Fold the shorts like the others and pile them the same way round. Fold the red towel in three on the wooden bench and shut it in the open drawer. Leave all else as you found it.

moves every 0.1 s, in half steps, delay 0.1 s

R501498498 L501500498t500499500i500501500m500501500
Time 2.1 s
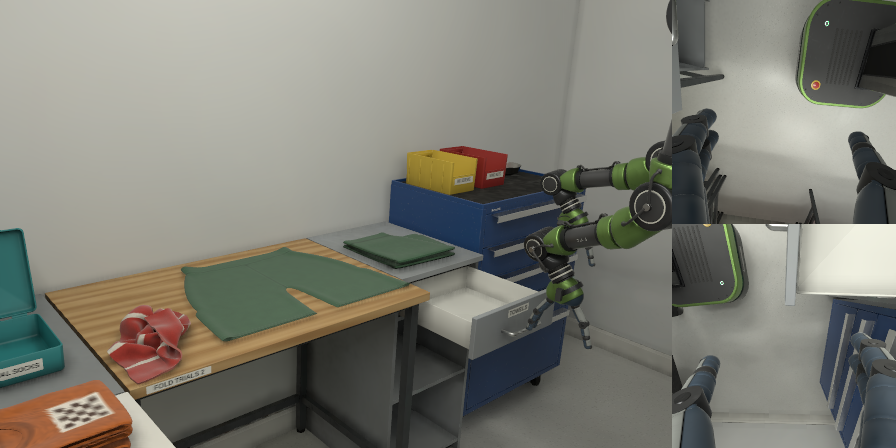C517 R689663703500600500427500568126t500425646i512574647m488574647e729575654 L651682605500600500573500432126t500575645i512426647m488426647e674582552

R501498498500498500500 L499496497500496500500t500491500i500509500m500509500
R504498497500496500500 L497492496500488500500t500488500i500512500m500512500
R504496497500494500500 L496488494500480500500t500489500i500511500m500511500
R506496496500492500500 L495486493500474500500t500489500i500511500m500511500
R506496496500490500500 L495484493500472500500t500489500i500511500m500511500
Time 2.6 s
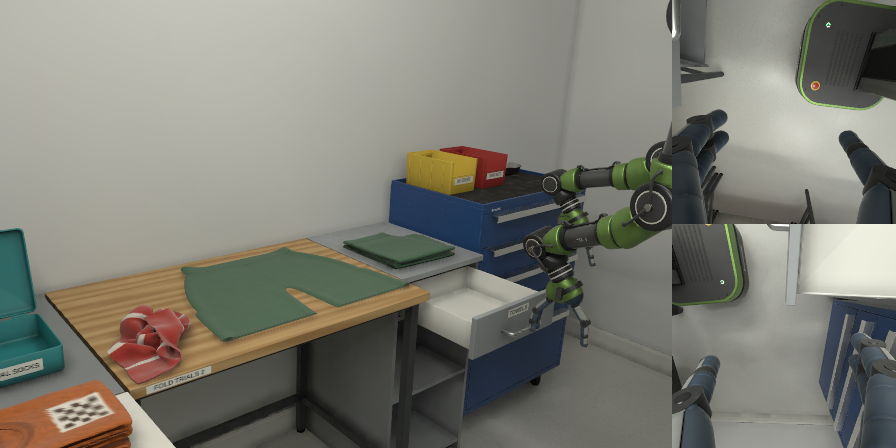C517 R689662703500600500426500567126t500425646i512574647m488574647e729575654 L650681605500600500578500437107t500563646i512439647m488439647e675582551

R506498496500490500500 L493484492500470500500t500489500i500511500m500511500
R506498496500490500500 L491484491500468500500t500489500i500511500m500511500
R506498496502490501500 L489482490500468500500t500489500i500511500m500511500
R506496496502488501500 L488480489500466500500t500489500i500511500m500511500
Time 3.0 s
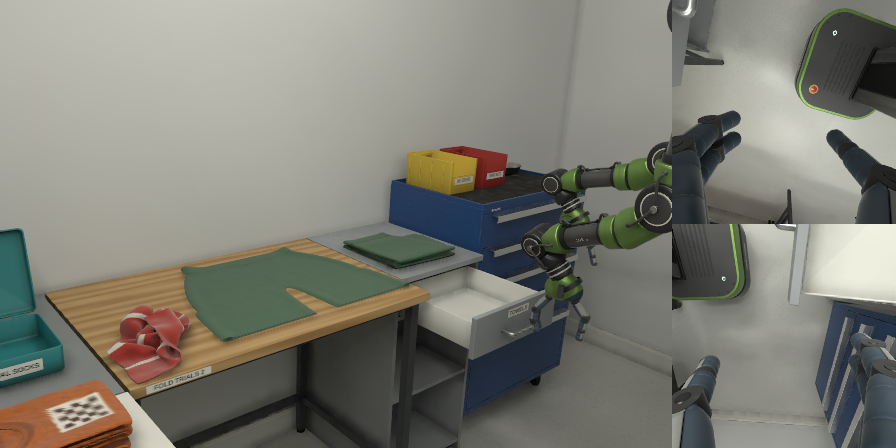C517 R690662702500600500422500562126t500425646i512574647m488574647e730576653 L649678603500600500587500451080t500549646i512452647m488452647e676583548

R506496496502488501500 L488480489500466500500t500489500i500511500m500511500
R508496497500488500500 L487480486500464500500t500499500i500501500m500501500
R508496497500488500500 L485480486500462500500t500492499i500506499m500506499
R508496497500488500500 L483478485502460501500t500495500i500504500m500504500
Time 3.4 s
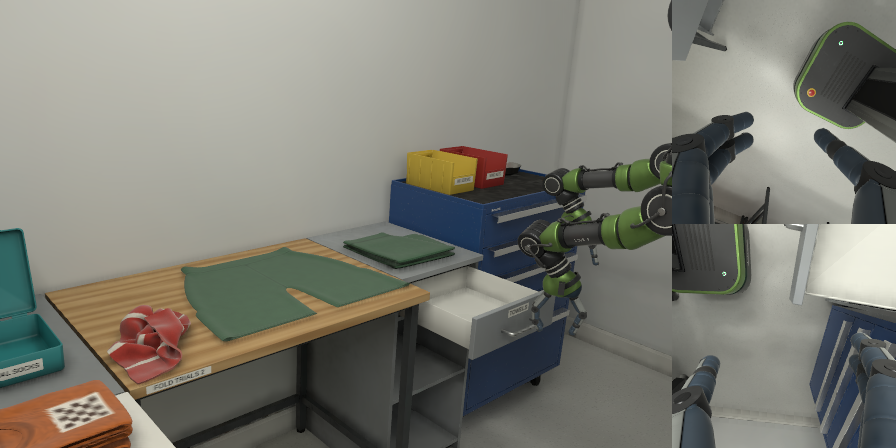C517 R691662702500600500418500557126t500425646i512574647m488574647e731577652 L647675602500600500595500469061t500540646i512461647m488461647e678583546

R506496496500486500500 L483478485502460501500i500505500m500505500
R506496496500486500500 L482478482500460500500t500493499i500506500m500506500
R506496496500486500500 L480478483499460502500t500485496i500512498m500512498
R506496496500486500500 L478476482500458500500t500501500i500501500m500501500
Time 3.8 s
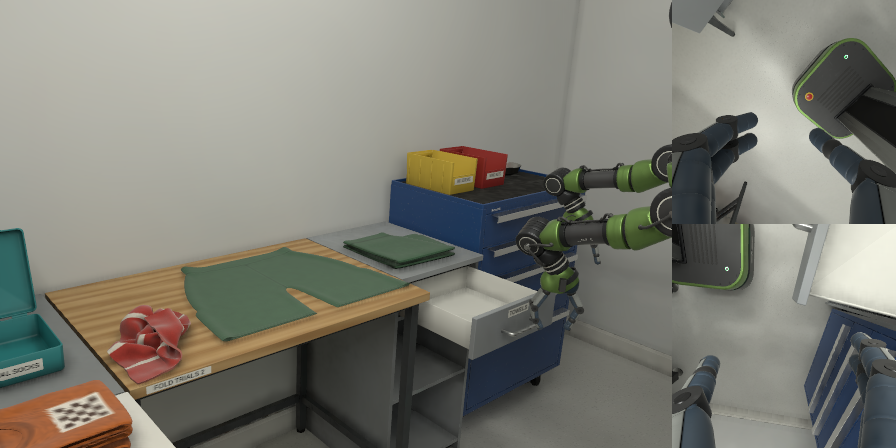C517 R692661702500600500414500551126t500425646i512574647m488574647e732577650 L644672599500600500600500491046t500531645i512468647m488468647e681582543

R506496496500486500500 L479476480500458500500i500497500m500497500
R506496496500486500500 L476476481500458500500
R508496497500486500500 L476476481500456500500
R506496496500486500500 L474476480500456500500
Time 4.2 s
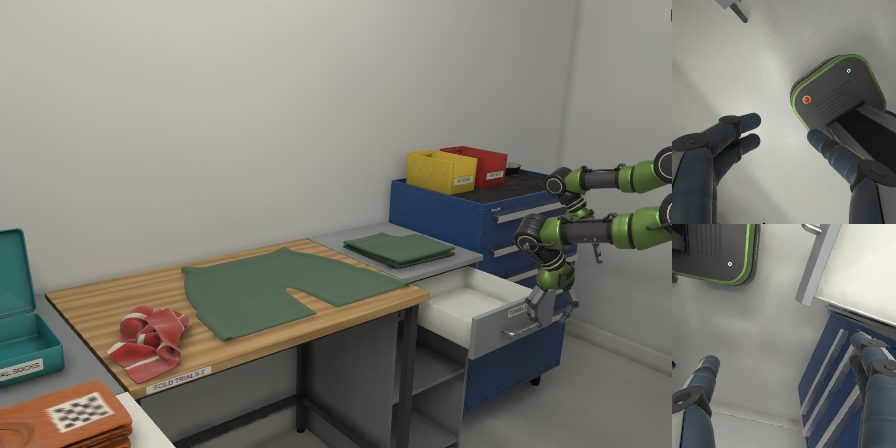C517 R692661702500600500410500544126t500425646i512574647m488574647e733578649 L640668597500600500599500515049t500533646i512468646m488468646e684582541

R506498496500486500500 L474474480499456502500
R506498496500486500500 L470474480499456502500
R505498498500486500500 L466476483499456502500
R505498498503486499500 L463476485500456500500
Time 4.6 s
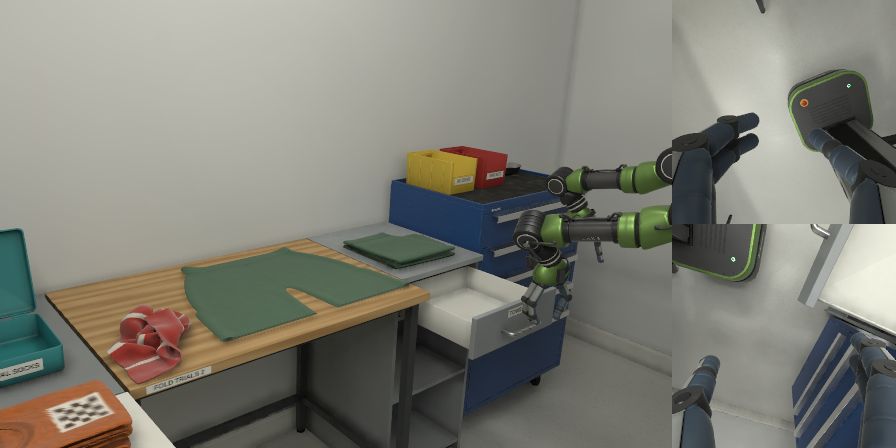C517 R693661701500600499407500536126t500425646i512574647m488574647e733578648 L635664593500600500592500539050t500534646i512467646m488467646e687582540

R505498498502486501500 L457476487500458500500
R505498498502486501500 L454474490500458500500
R505498498500488500500 L449474490500458500500
R506498496500488500500 L448476491500458500500
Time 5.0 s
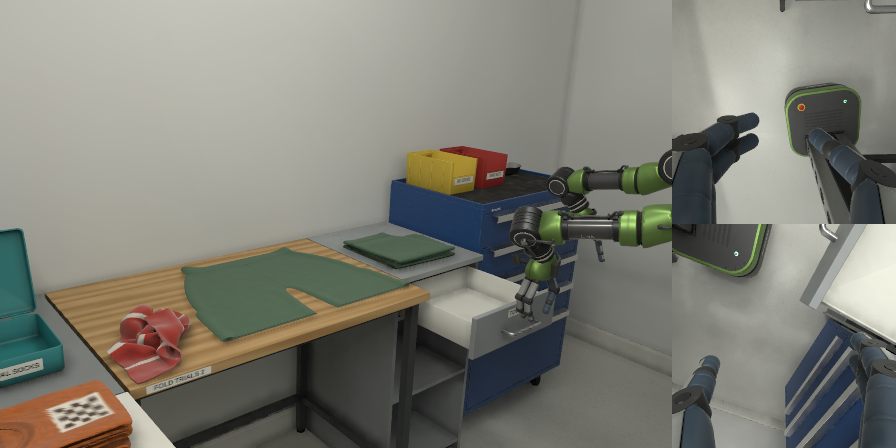C517 R694661701500600500404499529126t500425646i512574647m488574647e734579647 L628660592501600500580500560050t500534646i512467646m488467646e687582542

R506498496500488500500 L446476492499458502500
R505498498500488500500 L445476494499460502500
R505498498500488500500 L442476495501460503500
R505498498500488500500 L441476497502462501500
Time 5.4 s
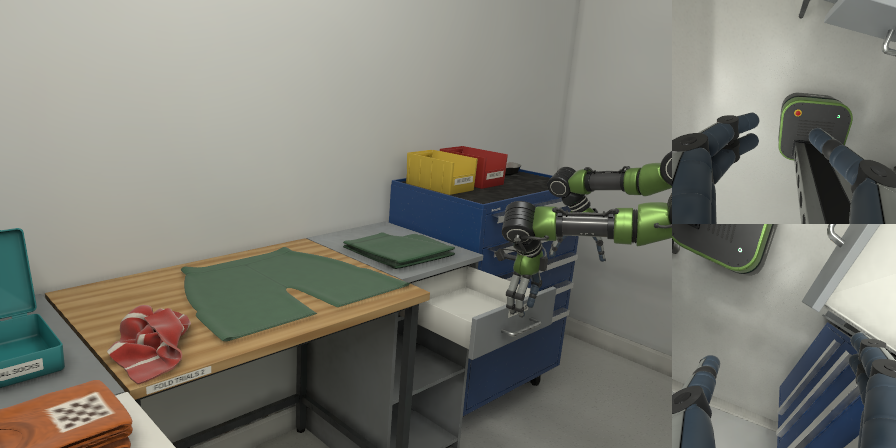C517 R695660701500600500403500522126t500425646i512574647m488574647e735579646 L619656591500600500564500577050t500534646i512467646m488467646e685582544

R505498498500488500500 L441478497500462500500
R504498497500488500500 L441478497500464500500
R503498499500488500500 L443478498500464500500
R503498499500490500500 L443478498500466500500
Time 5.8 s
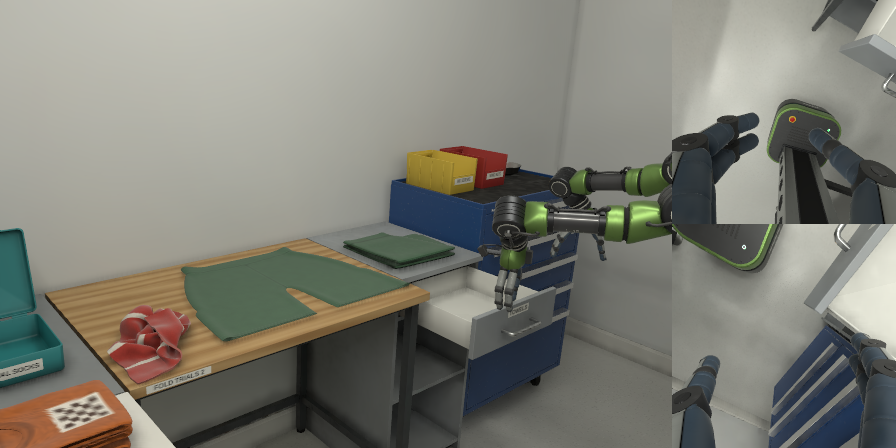C517 R695660701500600500401500516126t500425646i512574647m488574647e736579645 L609653590501600500546500589050t500534646i512467646m488467646e680582546

R504498497500490500500 L443478498499468502500
R504500497500490500500 L445480497499470502500
R504500497500490500500 L447482498499470502500
R504500497502492501500 L449482499500472500500
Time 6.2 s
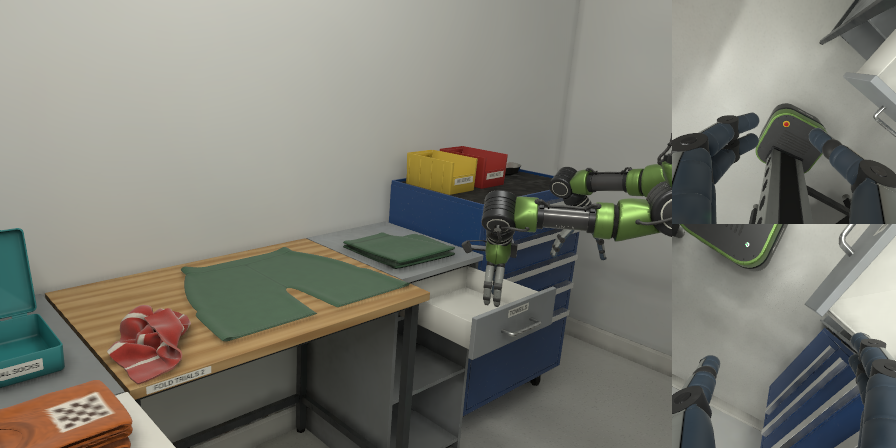C517 R696660701500600499400500510126t500425646i512574647m488574647e736580644 L600650590500600500529500596050t500534646i512467646m488467646e676583547

R503498499502492501500 L452482498500472500500
R503498499 L461486498502478501500
R503498499500496500500
hold
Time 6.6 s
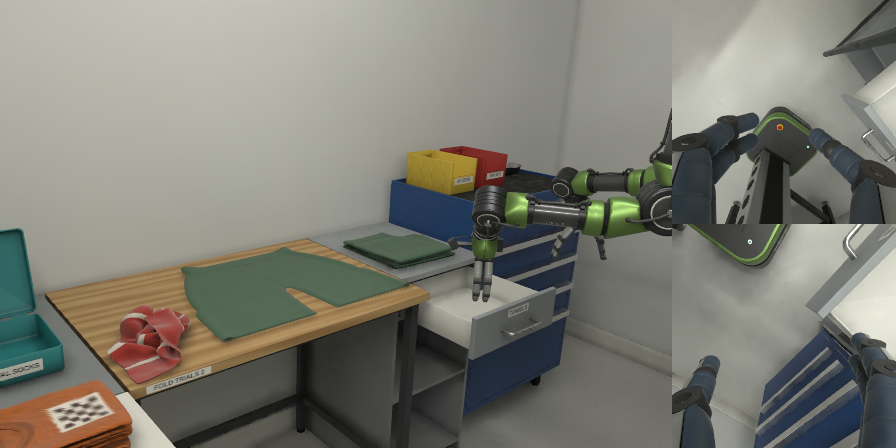C517 R696660701500600500400500506126t500425646i512574647m488574647e737580643 L592647589501600500515500599050t500534646i512467646m488467646e672582548

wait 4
L503498499
hold
R503498499
hold
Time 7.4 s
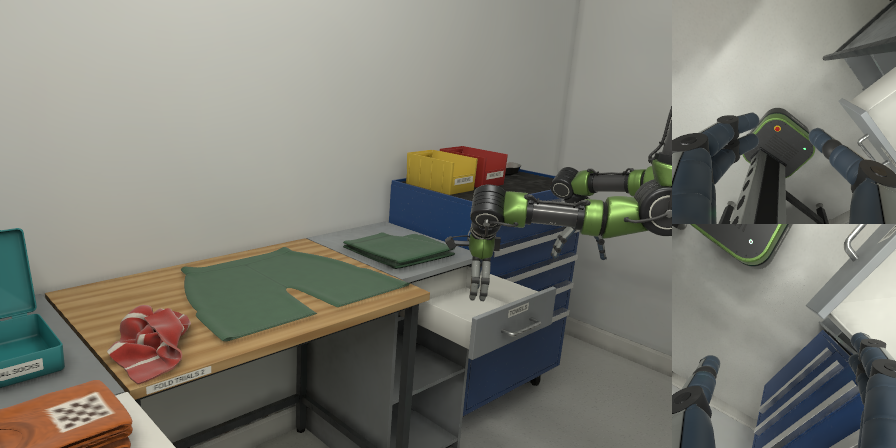C517 R696660701500600500400500505126t500425646i512574647m488574647e737580643 L592647590500600501514499599050t500534646i512467646m488467646e672582548

hold
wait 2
B502503500
B506508499
B510514498
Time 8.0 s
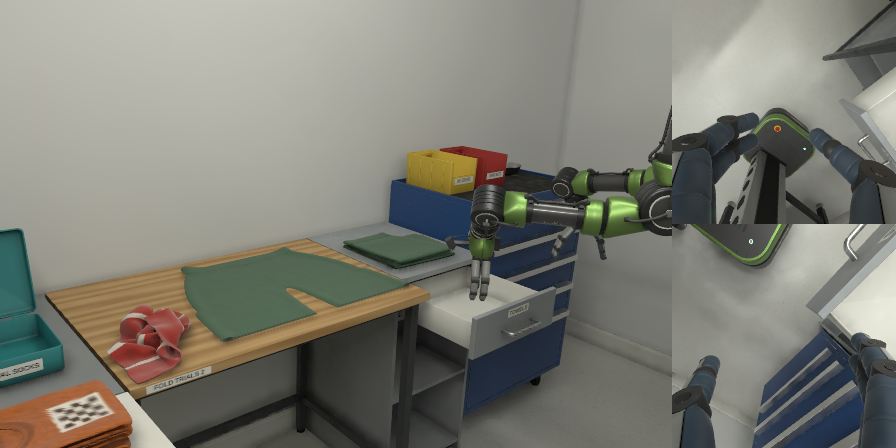C517 R695660701499600500400499505126t500425646i512574647m488574647e735580643 L591647589500600500514500599050t500534646i512467646m488467646e670582548

B514519497
B518524497
B522529497
L499500497 B526534496
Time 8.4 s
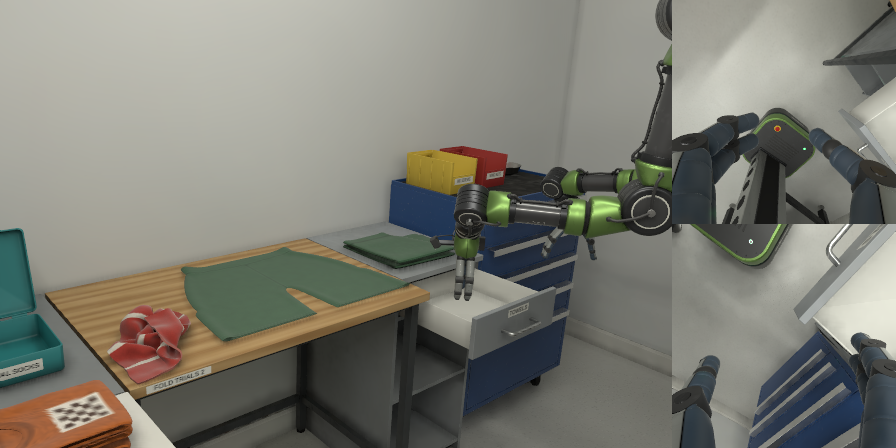C517 R684660699500600500400500506126t500425646i512574647m488574647e724580641 L578647589500600500515500599050t500534646i512467646m488467646e658582546

B529539495
B531543494
B534546494
B537549494
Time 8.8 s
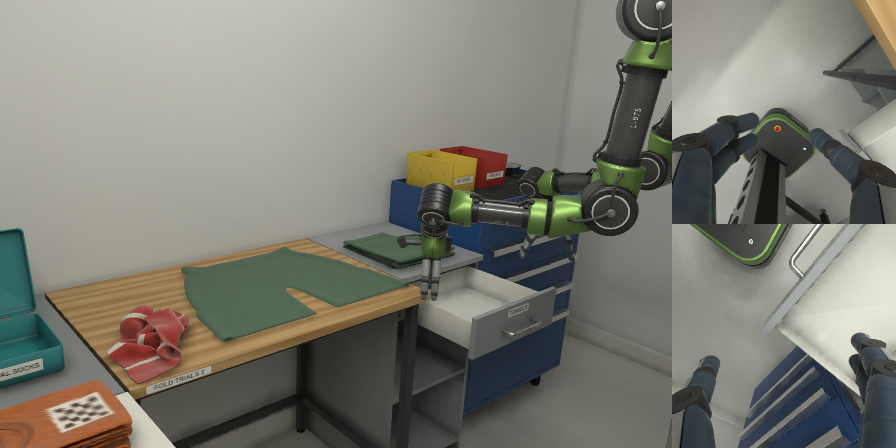C517 R664660696500600500400500508126t500425646i512574647m488574647e703580637 L557647587500600500517500599050t500534646i512467646m488467646e636582543

R499498497 B539552494
B541555493
B542557493
B543558493
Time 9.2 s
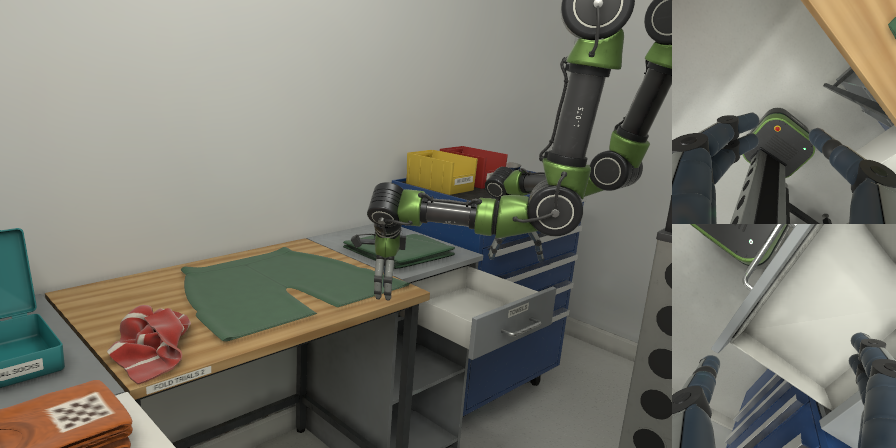C517 R638660692500600500400500510126t500425646i512574647m488574647e676580632 L529647586500600500519500598050t500534646i512467646m488467646e607582540

B544559493
B545559492
B545559492
B544559492
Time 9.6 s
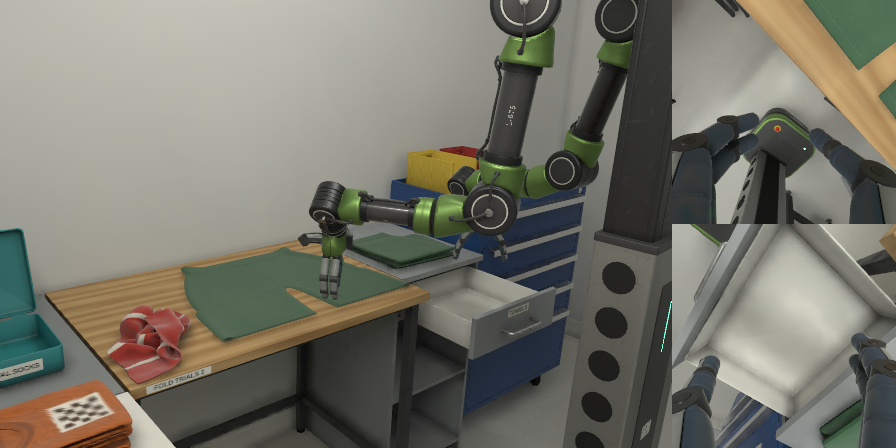C517 R609660688500600500401500512126t500425646i512574647m488574647e646580628 L498647585500600501521499598050t500534646i512467646m488467646e575582538

B543558493
B542556493
B541554493
B539552493
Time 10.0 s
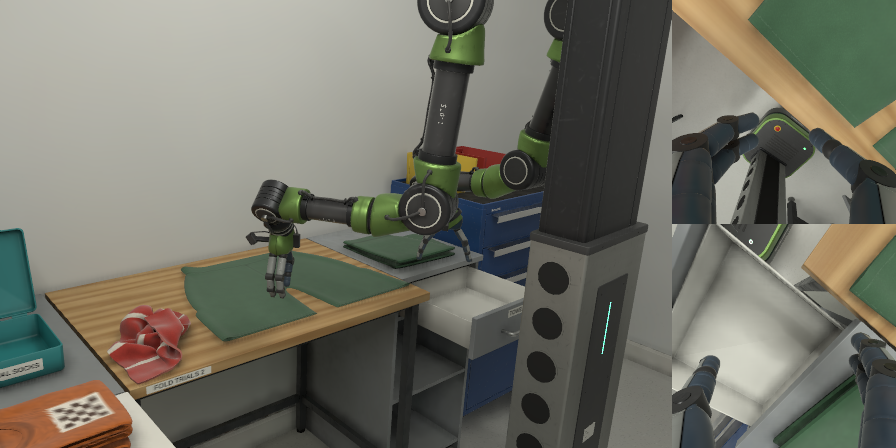C517 R582660686500600500401500514126t500425646i512574647m488574647e618580625 L468647584500600501523499597050t500534646i512467646m488467646e545582536

B536549494
B533545495
B531541495
B528537495
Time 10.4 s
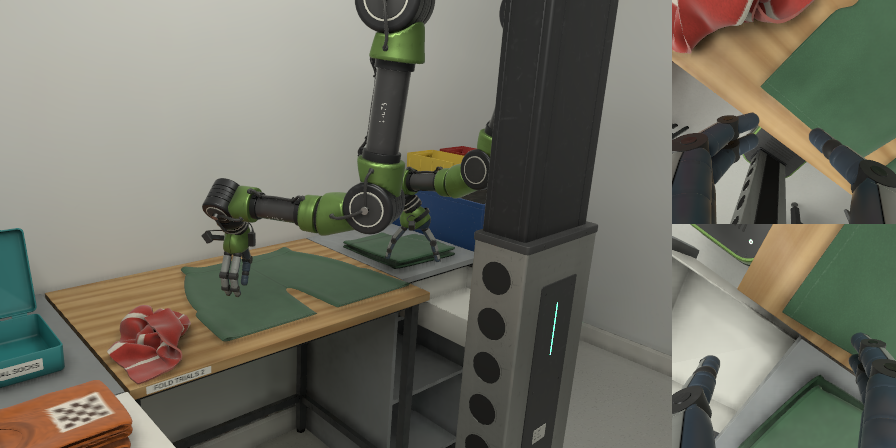C517 R559660684500600500401500516126t500425646i512574647m488574647e595580622 L444647584500600501524499597050t500534646i512467646m488467646e520582535

B524533496
B520528497
B517523497
B513518497
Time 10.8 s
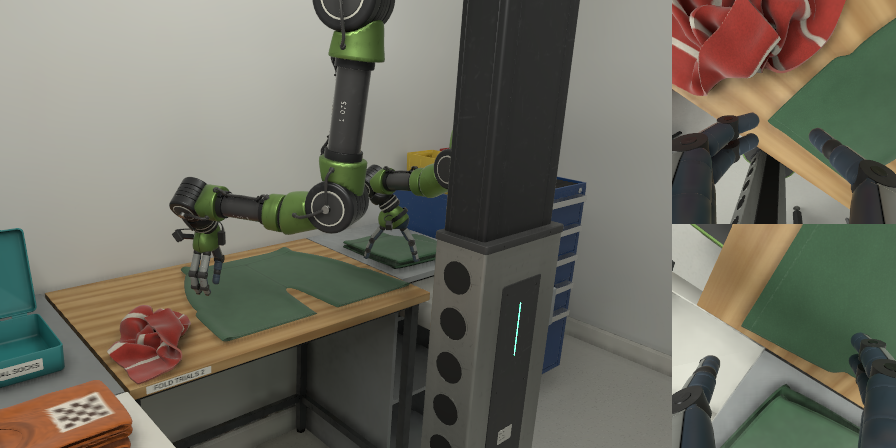C517 R546660683500600500401500517126t500425646i512574647m488574647e580580621 L429647585500600501526499597050t500534646i512467646m488467646e505582534

B509512498
B505507499
hold
hold
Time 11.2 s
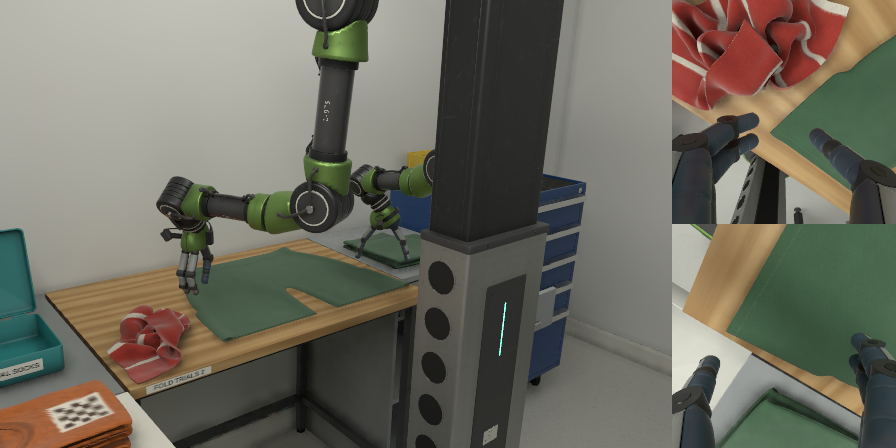C517 R542660683500600500402500517126t500425646i512574647m488574647e576580620 L425647585500600501526499597050t500534646i512467646m488467646e500582534

hold
hold
hold
hold
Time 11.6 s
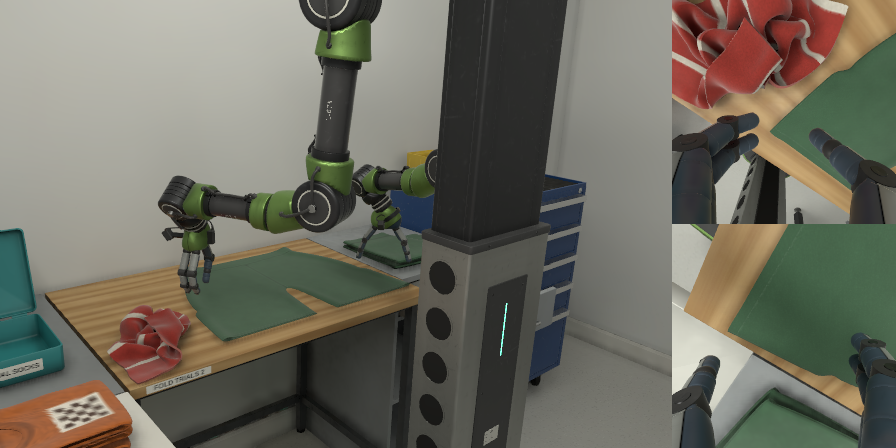C517 R542660683500600500402500517126t500425646i512574647m488574647e576580621 L425647585500600500526499597050t500534646i512467646m488467646e500582534

B500502498
B502507490
B505515478
B508524465
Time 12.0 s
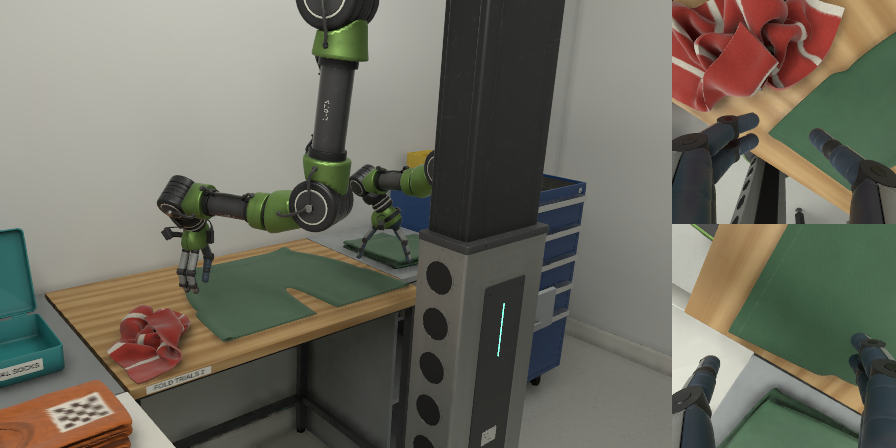C517 R544660682499600500402499520126t500425646i512574647m488574647e575580619 L424647588500600500529500596050t500534646i512467646m488467646e497582535

B511532454
B514539445
B516545436
B518550429
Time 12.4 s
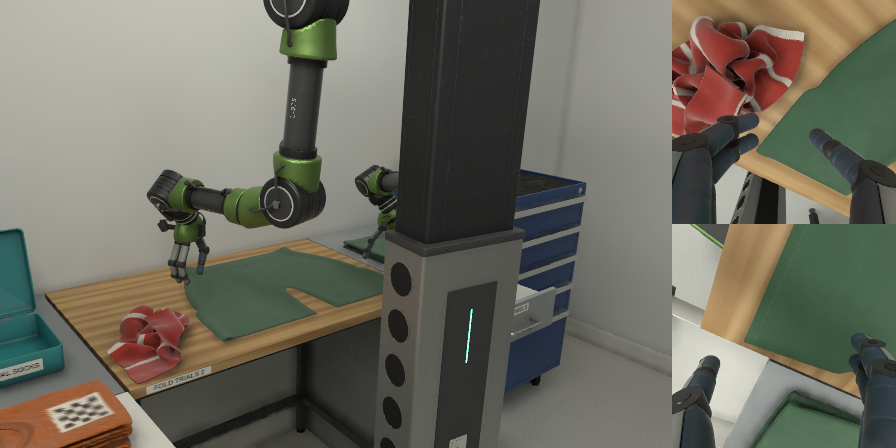C517 R548660678500600500407500536126t500425646i512574647m488574647e570580610 L415647604500600500544499590050t500534646i512467646m488467646e478582540

B520553424
B521554422
B521554421
B520553423
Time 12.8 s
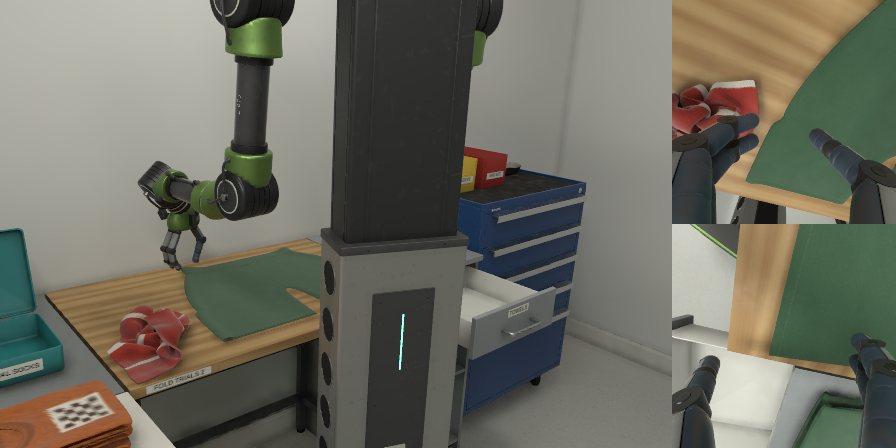C517 R554660670500600500417500556126t500425646i512574647m488574647e559580600 L407647628500600500563499578050t500534646i512467646m488467646e454582552

B519550426
B517547432
B515542439
B513536449
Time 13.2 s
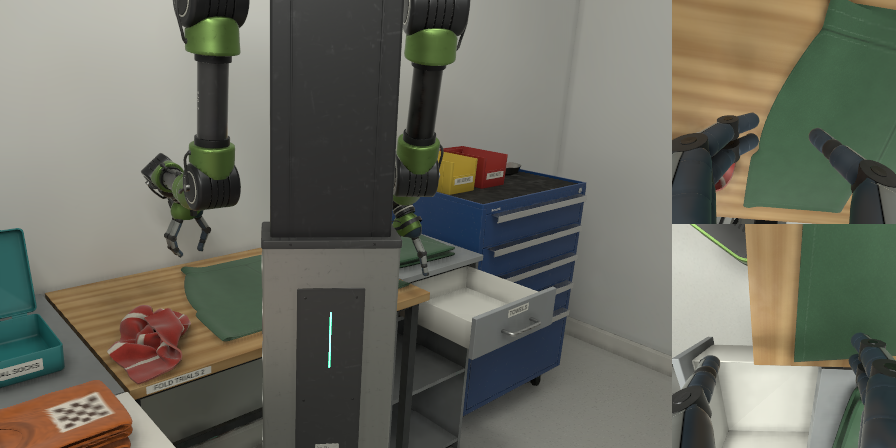C517 R557660664500600500429500570126t500425646i512574647m488574647e551580594 L405647649501600500576499565050t500534646i512467646m488467646e440582563

B510528459
B507521470
B503512482
hold
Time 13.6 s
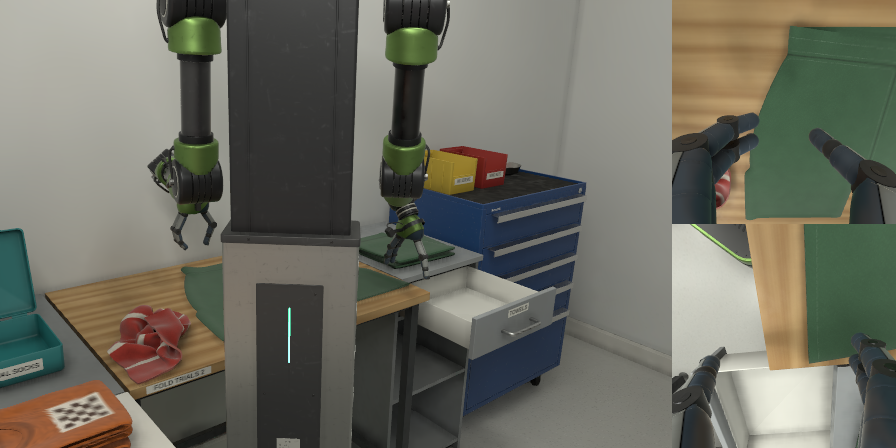C517 R558660659500600500437500578126t500425646i512574647m488574647e543580590 L406647663501600500583499556050t500534646i512467646m488467646e429582575

hold
hold
hold
hold
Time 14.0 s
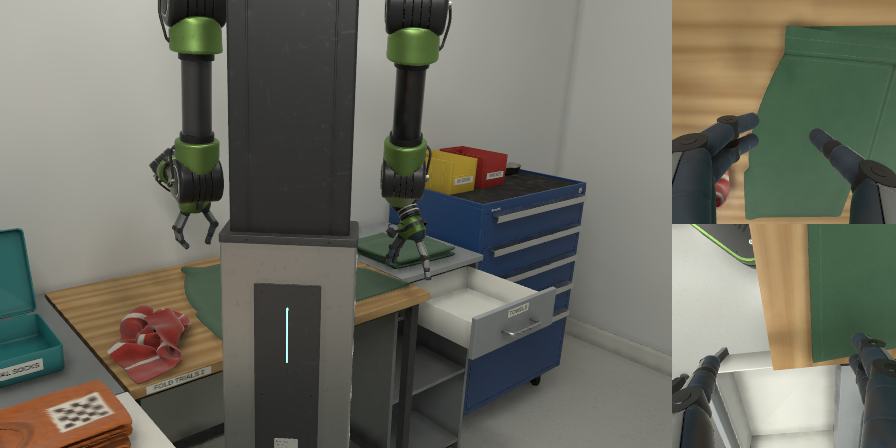C517 R559660658500600500437500578126t500425646i512574647m488574647e543580589 L407647662500600500583500556050t500534646i512467646m488467646e429582575

hold
hold
hold
hold
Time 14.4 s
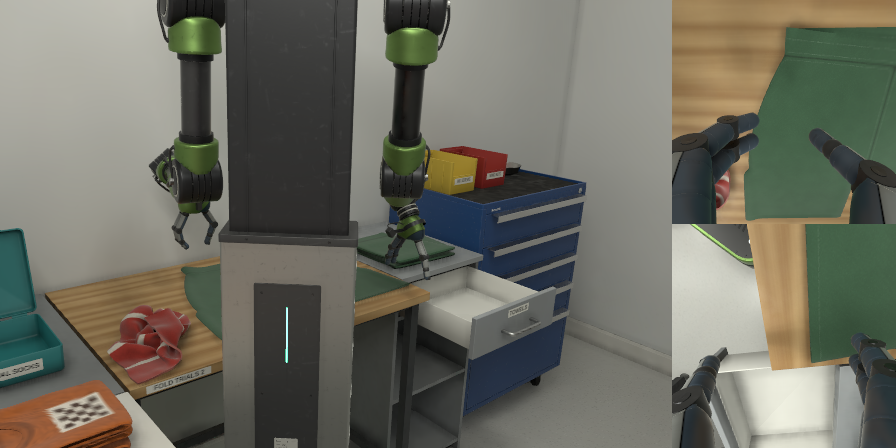C517 R558660659500600500437500578126t500425646i512574647m488574647e543580590 L406647662501600500583499556050t500534646i512467646m488467646e429582575

hold
hold
hold
hold
